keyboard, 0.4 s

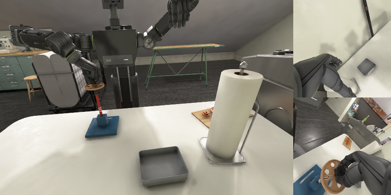R -262 210 605, -2 100 -1, 98 3 18, 22, tips 12 24 104, 20 58 105, 5 58 105, -8 34 48, -18 34 44. L 98 -11 559, 0 100 0, -5 0 100, 81, tips 13 10 103, 18 -89 104, 3 -90 105, -11 -90 102, -24 -88 86. Base. Camera 487, -2 45 89, 100 4 0

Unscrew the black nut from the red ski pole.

R> q31 x15 thumb 1 -1 0 ring -1 1 -1 little 0 1 -1
